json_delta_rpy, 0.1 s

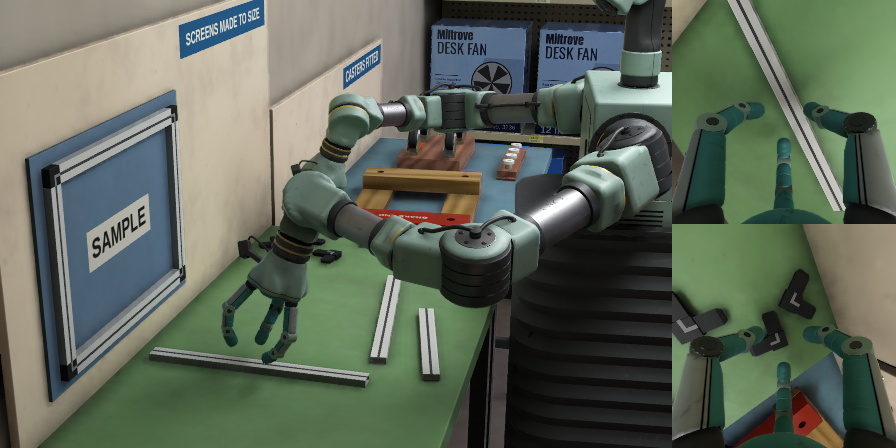R 635 -198 897, 37 1 -93, 41 -90 15, 51, tips 0 -34 146, 29 17 146, -29 17 146. L 601 389 899, 35 11 -93, -8 -99 -14, 51, tips 0 34 147, 29 -17 147, -29 -17 147. Base. Camera 241 1811 1581, 15 -93 -32, -99 -16 0

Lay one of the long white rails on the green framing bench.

{"right": {"position": {"x": 0.4, "y": 0.1, "z": -6.6}, "rotation": {"roll": 0.0, "pitch": 3.8, "yaw": 0.0}, "grip": 0.37}, "left": {"position": {"x": 0.4, "y": 0.2, "z": -6.6}, "rotation": {"roll": -1.1, "pitch": 3.6, "yaw": -0.1}}}
